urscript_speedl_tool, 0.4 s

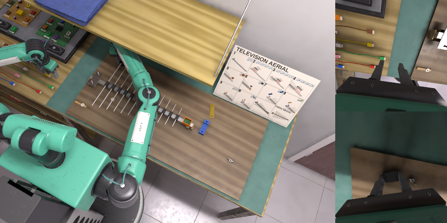R -193 1312 860, 0 100 -1, 100 0 -9, 39. L -526 1221 722, 1 100 1, 89 0 -45, 40. Base. Camera 1343, 4 92 40, 100 -4 0

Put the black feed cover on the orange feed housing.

speedl(in_tool([-0.002, 0.002, -0.092, 0.00, 0.00, 0.00]), a=5) # right
rq_move(188) # right
speedl(in_tool([0.000, 0.000, 0.000, 0.00, 0.00, 0.00]), a=5) # left
rq_move(162) # left
set_base([0.000, 0.000, 0.000])
